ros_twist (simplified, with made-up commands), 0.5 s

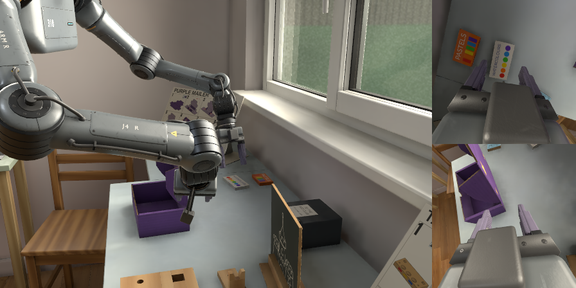R 416 -136 128, -8 76 -64, 100 5 -7, 60. L 541 248 75, 15 -34 -93, -91 -41 1, 72. Base. Camera 453 -1025 525, 2 96 -29, 100 -2 -1

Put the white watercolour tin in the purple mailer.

right_twist: {linear: {x: 0.000, y: 0.000, z: 0.000}, angular: {x: 0.00, y: 0.00, z: 0.00}}
right_gripper: {position: 0.060}
left_twist: {linear: {x: 0.007, y: -0.004, z: -0.033}, angular: {x: 0.03, y: 0.02, z: -0.04}}
left_gripper: {position: 0.069}
cmd_vel: {linear: {x: 0.000, y: 0.000}, angular: {z: 0.000}}
